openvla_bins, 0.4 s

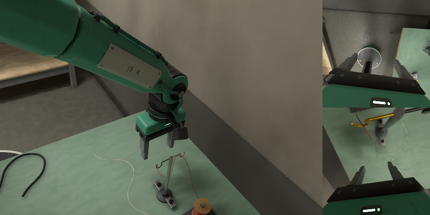R -9 105 677, -9 76 65, -83 30 -47, 69. L -202 -419 742, -9 76 65, 44 61 -65, 110. Camera 1434, 9 -76 -65

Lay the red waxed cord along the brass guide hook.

126 73 99 127 127 128 255 128 128 128 128 128 128 255
